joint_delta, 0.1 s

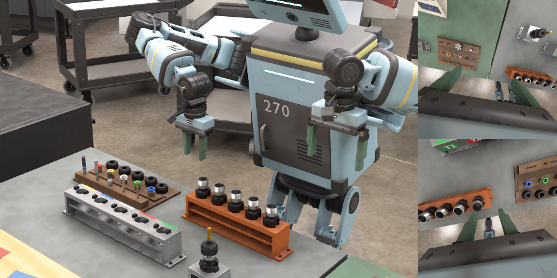R joints 128 40 -117 127 102 -71 80, 345 -162 215, -1 -1 -100, 0 -100 1, 48. L joints 130 55 -96 90 -73 108 -143, 457 357 401, 0 0 -100, 0 -100 0, 110. Torso joints 504. Base. Camera 1644 998 1021, -70 -59 -40, -65 76 0

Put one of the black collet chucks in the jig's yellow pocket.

R464452491493459536543500 L502500501502501501502500 B500500500
